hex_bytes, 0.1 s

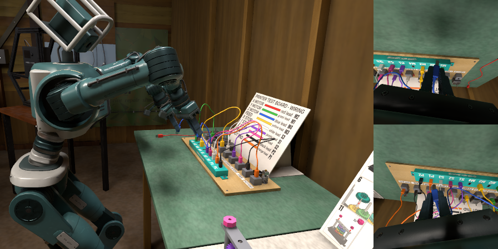R 52 304 1055, 50 86 8, -48 20 85, 13. L -33 345 1260, 48 86 15, -14 -10 99, 13. Base. Camera 467, 1 25 97, 100 -3 0

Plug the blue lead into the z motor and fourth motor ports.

7D484B7F8809701915FFF7B28108967FD718792FFF800800800
